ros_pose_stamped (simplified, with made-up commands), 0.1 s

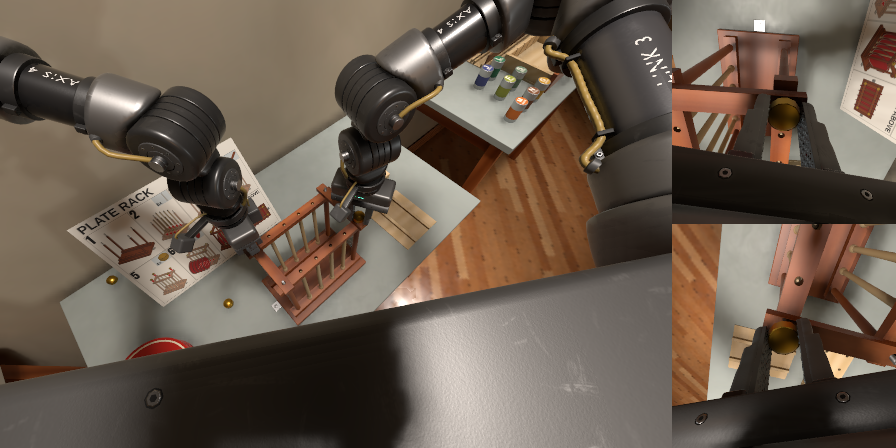R 398 -117 1066, 0 0 -100, 48 88 0, 24. L 378 120 1066, 0 0 -100, 92 40 0, 26. Base. Head -11 61. Camera 114 -12 1576, 47 -9 -88, -18 -98 0
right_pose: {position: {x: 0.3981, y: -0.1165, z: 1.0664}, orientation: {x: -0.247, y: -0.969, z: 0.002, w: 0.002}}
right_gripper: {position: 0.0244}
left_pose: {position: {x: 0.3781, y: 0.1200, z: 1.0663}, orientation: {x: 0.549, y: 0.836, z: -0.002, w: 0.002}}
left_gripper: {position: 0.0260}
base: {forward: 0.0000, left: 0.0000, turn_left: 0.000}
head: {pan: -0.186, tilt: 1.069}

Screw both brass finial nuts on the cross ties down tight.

right_pose: {position: {x: 0.3983, y: -0.1164, z: 1.0663}, orientation: {x: -0.480, y: -0.877, z: 0.001, w: 0.000}}
right_gripper: {position: 0.0004}
left_pose: {position: {x: 0.3785, y: 0.1202, z: 1.0665}, orientation: {x: 0.739, y: 0.673, z: -0.002, w: 0.001}}
left_gripper: {position: 0.0001}
